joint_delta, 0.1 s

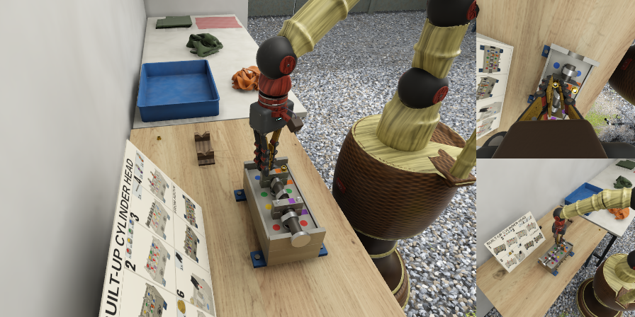R joints -16 4 29 96 0 51 82, 537 143 164, 1 0 -100, -91 -40 0, 11. Torso joints 165. Base. Camera 722 709 659, -15 -76 -63, -98 18 1

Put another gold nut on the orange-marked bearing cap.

R500500500500502501773489 B500500500
